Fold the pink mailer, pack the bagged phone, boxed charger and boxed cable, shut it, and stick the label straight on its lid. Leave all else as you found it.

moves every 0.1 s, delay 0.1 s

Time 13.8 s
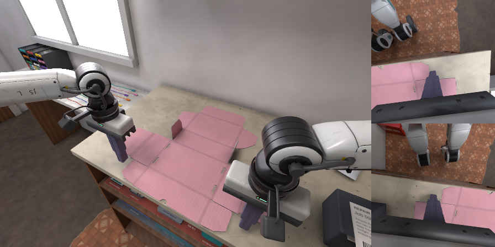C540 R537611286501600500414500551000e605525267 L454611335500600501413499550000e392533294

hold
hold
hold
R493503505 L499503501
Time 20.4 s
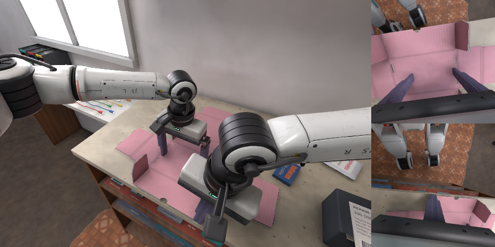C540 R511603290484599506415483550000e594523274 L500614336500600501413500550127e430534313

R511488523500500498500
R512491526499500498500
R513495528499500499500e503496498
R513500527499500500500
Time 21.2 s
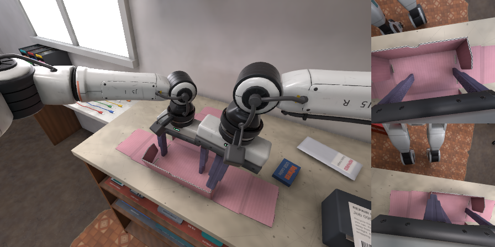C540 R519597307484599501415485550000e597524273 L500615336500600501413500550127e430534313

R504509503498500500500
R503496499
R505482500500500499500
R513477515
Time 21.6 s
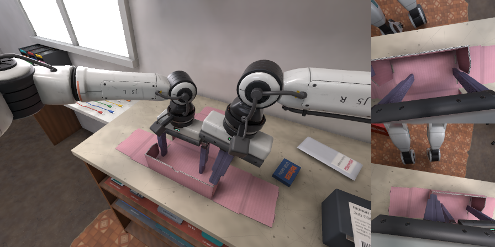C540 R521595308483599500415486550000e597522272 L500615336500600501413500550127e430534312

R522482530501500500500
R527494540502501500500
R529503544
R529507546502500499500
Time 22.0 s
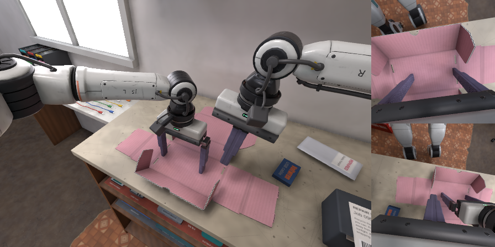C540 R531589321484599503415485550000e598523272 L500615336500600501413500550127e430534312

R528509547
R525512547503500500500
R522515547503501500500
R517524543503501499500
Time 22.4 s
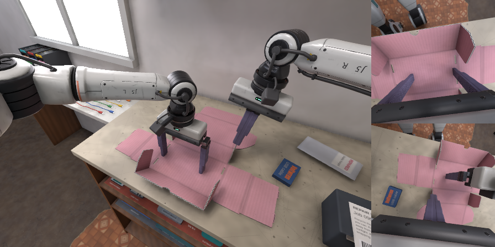C540 R543593341484599505415483550000e593528275 L500615336500600501413500550127e430534312

R512532535
R506532521502500499500
R502526509503500499500
R500515503
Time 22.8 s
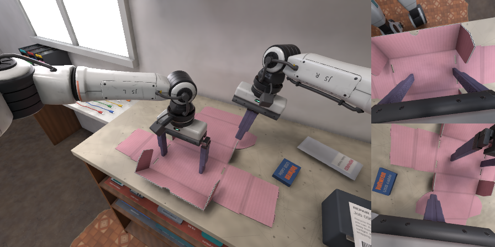C540 R548606353485599508415483550000e587535279 L500615336500600501413500550127e430534312

R499506502
R499502502
hold
hold
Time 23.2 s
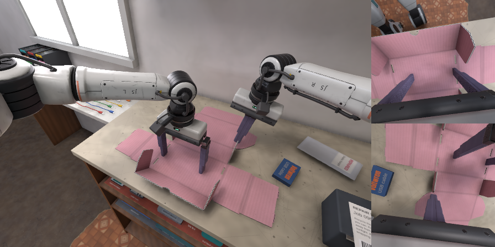C540 R547607353485598509415483550000e587536278 L500615336500600501413500550127e430534312

hold
R500502502
R500503502
hold
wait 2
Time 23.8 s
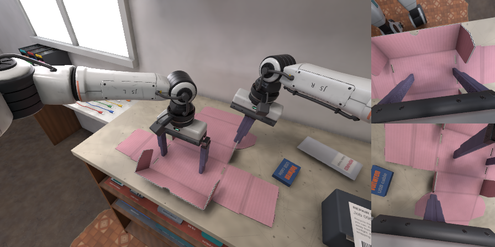C540 R547607353485598509415482550000e587536278 L500615336500600501413500550127e430534312

R498503499499499500500
R496504497
R495504495
R496502494e506496497
R496497493e507493496
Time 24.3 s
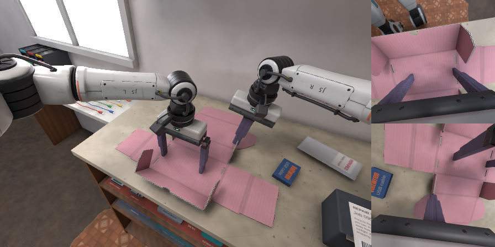C540 R546608351485598509415483549000e588535278 L500615336500600501413500550127e430534312

R495493491e505494498
R493491489e504491498
R491489487498499500500e503491499
R488489484498499499500 L498517499
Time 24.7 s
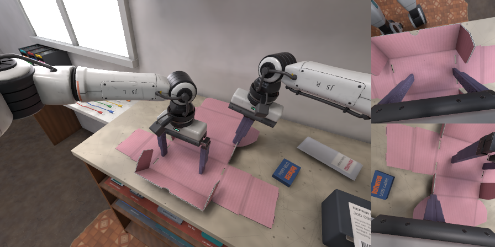C540 R545603348486598510415483549000e591531277 L500615336500600500414500550127e430534312

R486489481499500498500
R484493479500500498500
R484497478502500497500
R485501478504501496500
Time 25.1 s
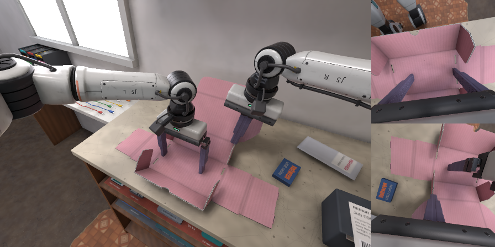C540 R540597341491599513414485549000e594526275 L500615336500600501414500550127e430534312

R486505478505501496500
R488508480506501497500
R491511484506501497500
R495512490503500498500
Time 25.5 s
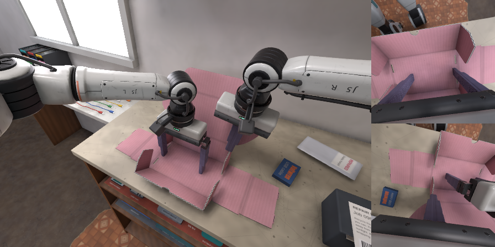C540 R534597333497597524414485549000e596521273 L500615336500600501414500550127e430534313

R499512496501500499500
hold
hold
hold
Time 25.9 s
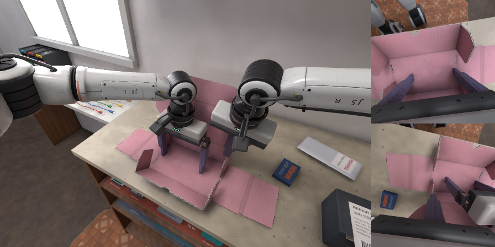C540 R533597331499596527414485549000e596521273 L500615336500600501414500550127e430534313

L498507499499500500460
L497497499499500500460
L497482498499500500460
L498468499500498500500
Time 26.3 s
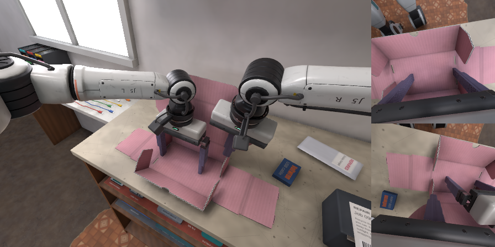C540 R533597330498596527414485549000e596521272 L499611335501600500414500550120e429532312

L495465498499490499460
L492467498498480497460
L488469497498469496465
L485471497497460495500
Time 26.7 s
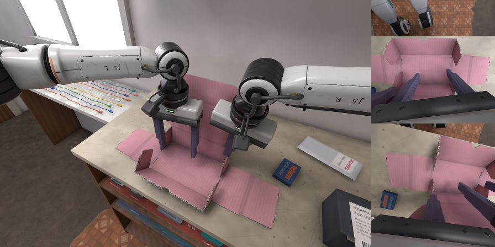C540 R533597331498596527414485549000e596521272 L496596334504600500403504523069e422526310

L479476496496456493500e467489487
L474483496496456493500
L470492496497456494500
L468500497497455494500
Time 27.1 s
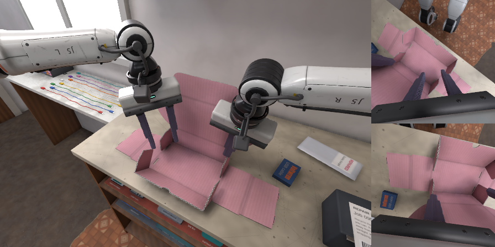C540 R533598331498596527414485549000e596521272 L485588332515599502411514457052e406523303

L467506498496455494500
L471510498496459494500
L482514499498473496500
L494516500499488499500e492504494
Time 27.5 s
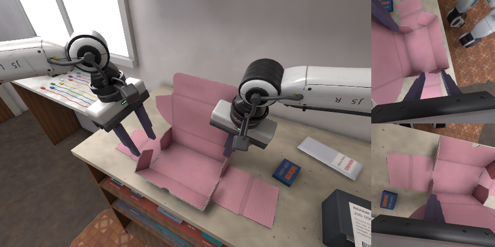C540 R533598331499596527414485549000e596521272 L473591331521597508450518415052e391527293

L500515501e500500500
L501512502
R502509501 L503506505
L505502509
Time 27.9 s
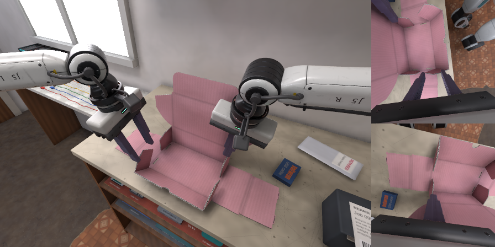C540 R533597331499596527414485549000e596521272 L473595332520598508452517414053e392527294

L508500514
L509500517
L509502516501500499500
L508503515502500499500
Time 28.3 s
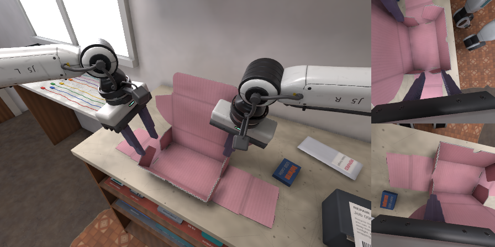C540 R533597331498596527414485549000e596521272 L477594338521597508452517414053e396527297

L509506516
L511508519
L510510519500500500500
L509512517498500501500
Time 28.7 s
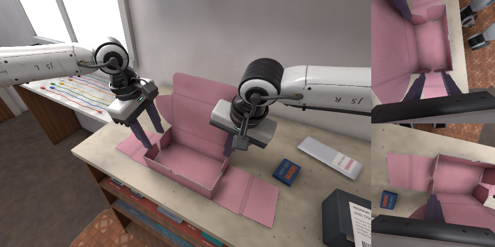C540 R533597331498596527414485549000e596521272 L481596344521597509453518414052e402527301

L505512510494501504500
L503512503490502506500
L503514501491502505500
L503515500494502504500
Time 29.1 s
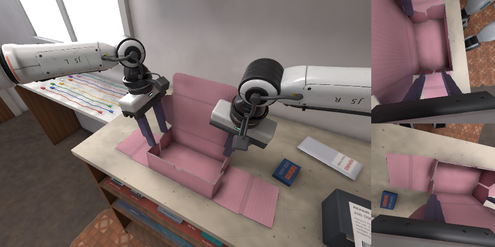C540 R533597331498596527414485549000e596521273 L482598346514599495450503413053e412528307

L503515500
hold
L503514501499500500500
hold
hold
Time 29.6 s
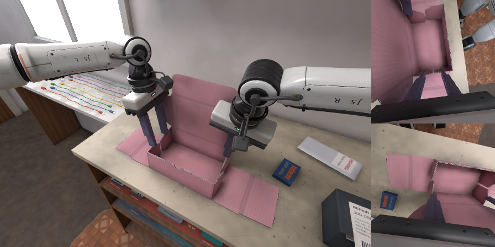C540 R533598331498596527414485549000e596521273 L482598346512599494449501414051e413528308

R502499499
R503489493
R506486482
R513489471500502500500e518486485
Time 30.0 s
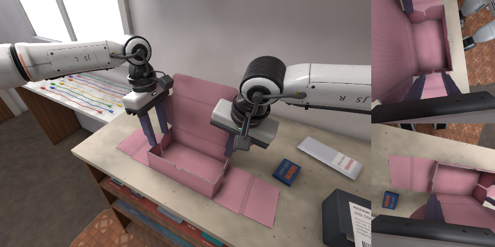C540 R534594327499596526414486549000e599519270 L483598346513599494449501414051e413528307

R517495466498510501500
R519498466497521502500
R523503467495533504500
R527509470493542505500
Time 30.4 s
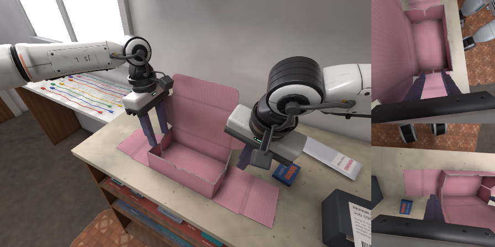C540 R541592312502597524428485567000e607515263 L483598346513599494449501414051e413528307

R531515477492546505500
R533519483493546505500e516507487
R533522487493546506500e519509484
R532524489493546506500e518511484
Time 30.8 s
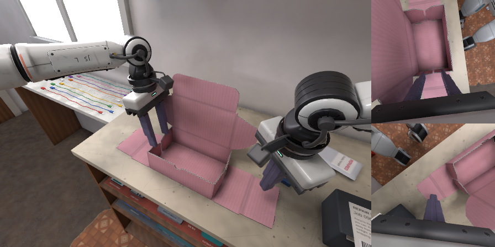C540 R554598302506599511489490599000e615518257 L483598346513599494449501414051e413528307

R527528491493544505500
R520530493495539504500
R511527497497523502500
R504522500
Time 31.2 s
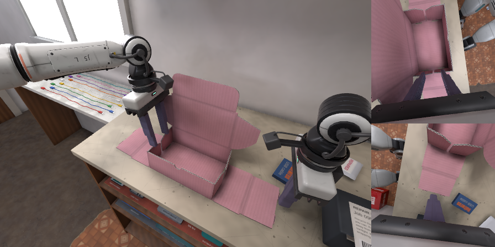C540 R565610297502600500549500587000e620525252 L483598346513599494449501414051e413528307

R498515502500501500500
R496509503
R493504506
R490502507
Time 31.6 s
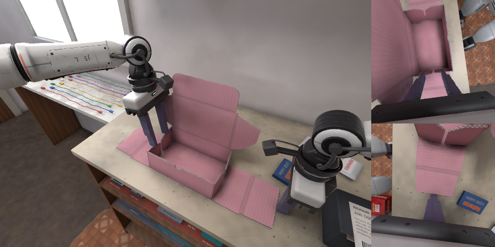C540 R564615298502600499551500586000e619527255 L483598346513599494449501414051e413528307

R491502507
hold
hold
hold
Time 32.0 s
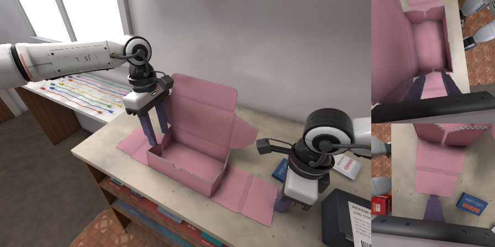C540 R563615298503600498551500586000e617527256 L483598347513599494449501414051e413528307

R495501505
R496498505
R497495506
R496492506
R495489506501500501500
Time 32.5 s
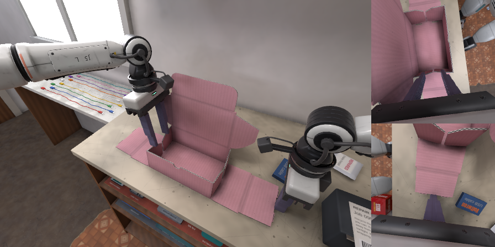C540 R563613299503600498551500586000e618526256 L483598347513599494450501414051e413528307

R493486506500500500500 L499514499
R491483507499500499500
R489480508499499498500
R484479511500499498500
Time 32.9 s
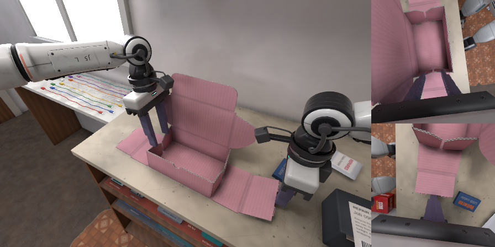C540 R561606300506600496551500586000e614522258 L483598347513599494450501414051e413528307

R481480513500500499500
R478484514501500502500e485490511
R476489515502499504500e489494508
R475496514503499505500e490499508
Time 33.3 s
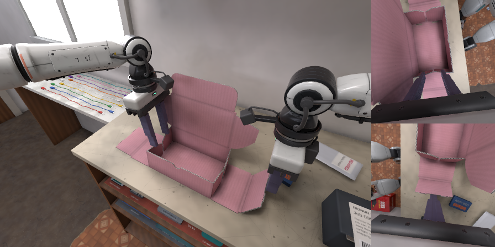C540 R553599305506600497551500586000e608518263 L483598347513599494450501414051e413528307

R475504512503500505500e490503509
R475513510503500505500
R480520508503500505540
R498523501500500502540
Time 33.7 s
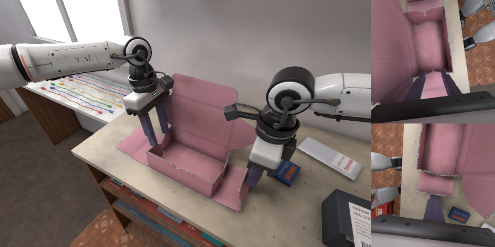C540 R543603309499600501551500586000e604522267 L483598346513599494450501414051e413528307

R515523496498500497540
R518523496497500496540
R514521498498500496540
R506517501499500498524
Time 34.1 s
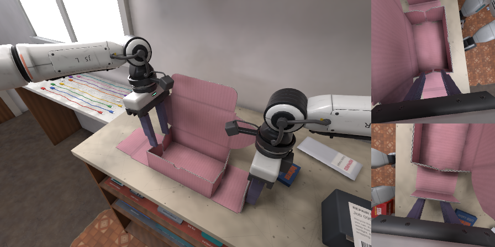C540 R549613307504600498551500586066e605526267 L483598346513599494450501414051e413528307

R500511503
R496506503
R495502504
R495502503
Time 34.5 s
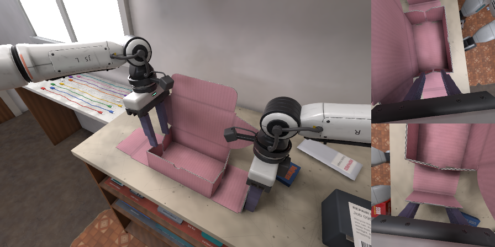C540 R548615308504600497551500586070e604527268 L483598347513599494450501414051e413528307

hold
hold
R497498503 L499515499
R497493504 L499516499
R496486505 L499517499
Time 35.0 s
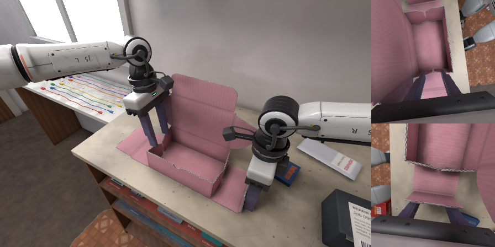C540 R548614308505600497551500586070e604526269 L483598347513599494450501414051e413528307

R494482507501499502500
R491479508502499504500
R487477510503500505500
R484480511505501508500
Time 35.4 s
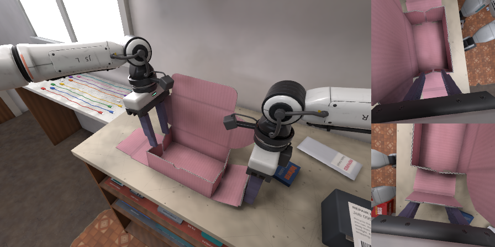C540 R545605310501600499551500586070e604523268 L483598347513599494450501414051e413528308

R483484512507502512500e513496489
R484487511508506516500
R486489510508510518500
R488492510508513518500
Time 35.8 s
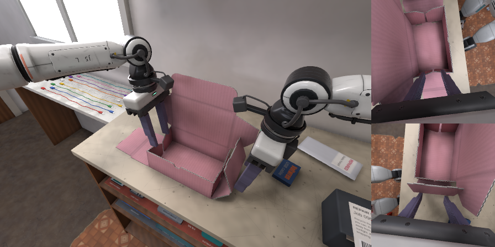C540 R539598313480597512558502581070e612523261 L483598347513599494450501414051e413528307

R487495511507515517500
R483496513505514514500
R479496515503512509500
R478496515499509501500 L499515499
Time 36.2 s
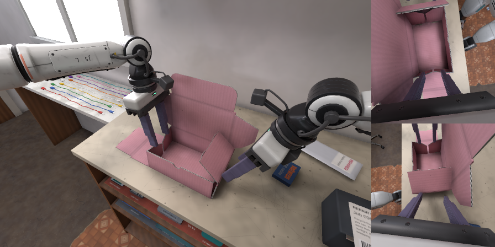C540 R532596318466590525573509568070e616527258 L483598347513599494450501414051e413528307

R480497513496506495500 L499514499
R484503513498507488500e463480527 L498511499
R490508513503510481500 L498507499
R494511513505511480500 L499503498
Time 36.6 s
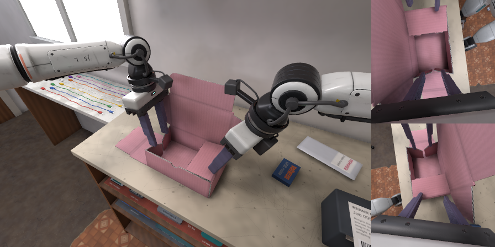C540 R527595321484596524579498561069e601519269 L482598347513599493451501413053e413528307

R497516513506511481500 L500500497
R498522513512513483500 L503500497
R499527514519513485500
R501501502497498502500 L500503503500500500500
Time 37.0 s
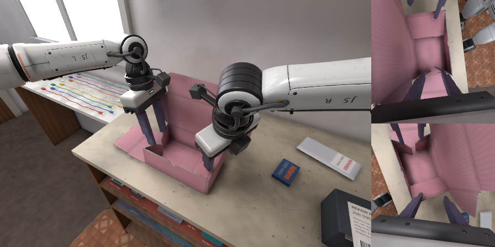C540 R525596324506595531583478551070e588514274 L482598347515599492451500413052e413528307

R503494499
hold
hold
hold
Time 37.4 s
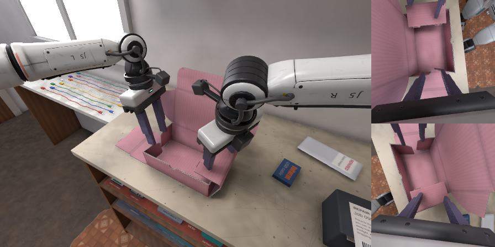C540 R525593323502596528582483554070e590513273 L481597347515599492452500412053e412528306

hold
hold
R500499497498493516500
R500493495496487530500 L500503501
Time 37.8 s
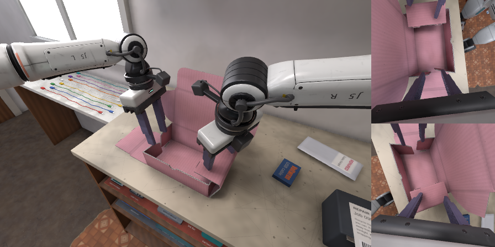C540 R525593322492596527581491557070e597516270 L482597347515599493452501412053e413528306

R510484494500489525500 L501507500
R514478493504494512500 L500512500
R509473495504497504500 L498515500
R504472500501499501500 L498519500
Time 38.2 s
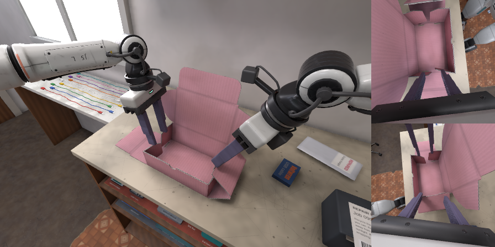C540 R529584320466590528574507566070e613521259 L482598348515599494452502412051e412529307

R501483502
R500495502
R500501502
hold
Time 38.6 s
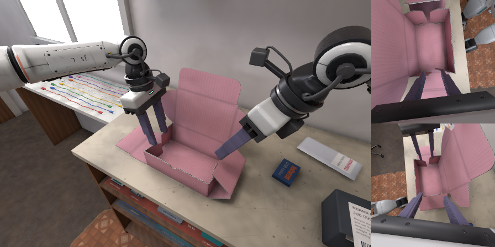C540 R529579320466590527574508566070e613519259 L482598348516599494452502412050e412529307

hold
hold
hold
R500502503
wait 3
R512506494496496494500
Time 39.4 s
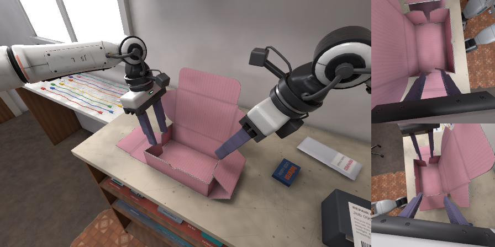C540 R529579320466590527574508566070e613519259 L482598348516599494452502412050e412529307

R525512485492491487500
R533519479489488482500
R535526478487486478500e488493509
R524536485487486478500e477498520
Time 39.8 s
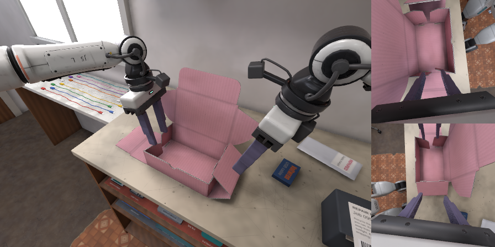C540 R542586311487599509563501578070e611517261 L482598348516599494452502412050e412529307

R511543494488488481500e468506528
R502538501493492489500
R496526504498497496500
R491513507
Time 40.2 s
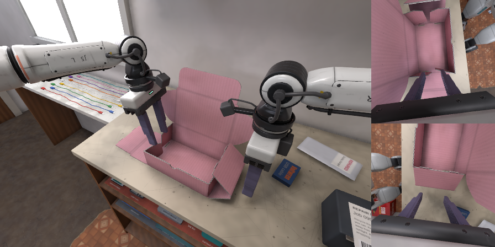C540 R544602309504600497553500585070e601521269 L482598348516599494452502412050e412529307

R487504509500501501500
R487498509504501508500 L498518499
R489495508509502515500
R490492508510506518500
